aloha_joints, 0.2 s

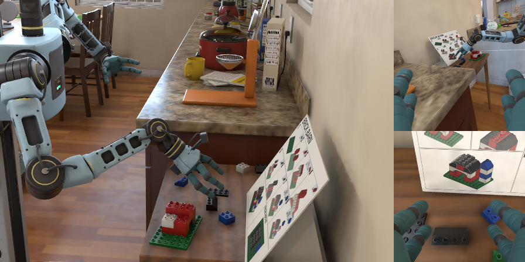R joints 15 39 -22 112 12 -67 130, 583 -281 80, 76 -9 -64, -12 -99 1, 76, tips 18 -46 131, 19 46 131, -19 46 131, -19 -46 131. L joints 30 128 -80 120 23 79 117, 284 340 241, 42 -90 -7, -89 -40 -21, 112, tips 19 66 131, 19 -66 131, -19 -66 131, -19 66 131. Torso joints 632. Base. Camera 432 -1496 682, 7 94 -35, 100 -7 3
[0.528, 2.228, -1.402, 2.088, 0.397, 1.374, 2.042, 1.00, 0.019, 0.066, 0.131, 0.019, -0.066, 0.131, -0.019, -0.066, 0.131, -0.019, 0.066, 0.131, 0.256, 0.683, -0.382, 1.955, 0.214, -1.172, 2.273, 0.68, 0.018, -0.046, 0.131, 0.019, 0.046, 0.131, -0.019, 0.046, 0.131, -0.019, -0.046, 0.131, 0.632, 0.000, 0.000, 0.000]

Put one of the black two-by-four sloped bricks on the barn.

[0.529, 2.228, -1.403, 2.087, 0.396, 1.376, 2.042, 1.00, 0.019, 0.066, 0.131, 0.019, -0.066, 0.131, -0.019, -0.066, 0.131, -0.019, 0.066, 0.131, 0.282, 0.653, -0.412, 1.911, 0.208, -1.138, 2.255, 0.69, 0.018, -0.047, 0.131, 0.019, 0.046, 0.131, -0.019, 0.046, 0.131, -0.019, -0.046, 0.131, 0.632, 0.000, 0.000, 0.000]
